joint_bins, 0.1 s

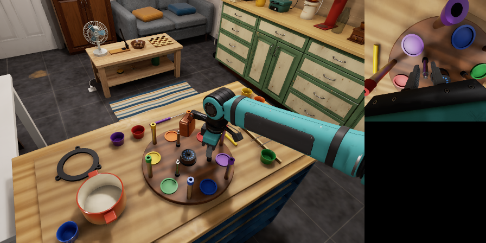R joints -8 -5 108 0 77 -21, 591 80 84, 0 1 -100, -50 87 1, 28. Camera 223 486 726, 59 -43 -68, -57 -82 3

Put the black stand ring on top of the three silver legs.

128 128 126 128 130 128 66
